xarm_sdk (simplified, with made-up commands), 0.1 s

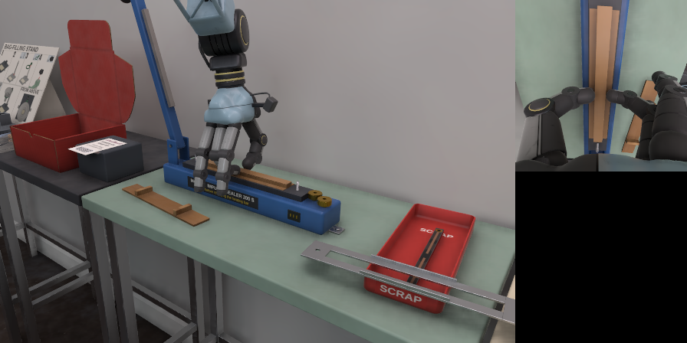R 582 -456 69, -3 -14 -99, -98 22 0, 17, tips 0 -22 158, 30 95 176, 0 18 160, -30 96 176. Base. Camera -168 -847 382, 85 40 -35, 43 -90 0
arm.set_servo_cartesian([582.3, -456.1, 69.0, 180.0, -8.1, -102.4])
arm.set_gripper_position(97)
arm.move_thumb(0.0, -22.2, 157.8)
arm.move_index(30.3, 94.8, 176.4)
arm.move_middle(0.0, 18.5, 159.7)
arm.move_ring(-30.3, 95.6, 176.3)
base.move(0.0, 0.0, 0.0)

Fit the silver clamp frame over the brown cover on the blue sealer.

arm.set_servo_cartesian([582.3, -456.2, 69.2, 180.0, -8.1, -102.4])
arm.set_gripper_position(142)
arm.move_thumb(0.0, -24.9, 157.8)
arm.move_index(30.3, 112.4, 166.6)
arm.move_middle(0.0, 23.5, 159.7)
arm.move_ring(-30.3, 113.3, 166.0)
